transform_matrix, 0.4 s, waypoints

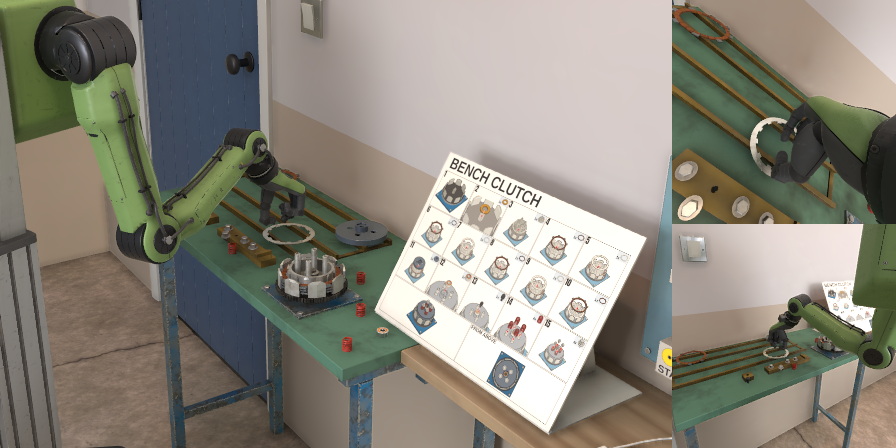R 480 -205 39, -3 3 -100, 98 -22 -4, 10, tips 17 25 106, 21 58 111, 6 43 75, -10 40 66. Base. Camera -919 -1447 844, 72 57 -40, 62 -79 1
matrix: 0.217 0.975 -0.035 0.480 0.976 -0.216 0.028 -0.205 0.019 -0.040 -0.999 0.039; gripper: 0.010; thumb: 0.017 0.025 0.106; index: 0.021 0.058 0.111; middle: 0.006 0.043 0.075; ring: -0.010 0.040 0.066
base: 0.000 0.000 0.000

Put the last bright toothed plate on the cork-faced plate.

matrix: 0.217 0.976 -0.005 0.498 0.976 -0.216 0.024 -0.207 0.023 -0.011 -1.000 0.046; gripper: 0.009; thumb: 0.017 0.026 0.107; index: 0.021 0.057 0.112
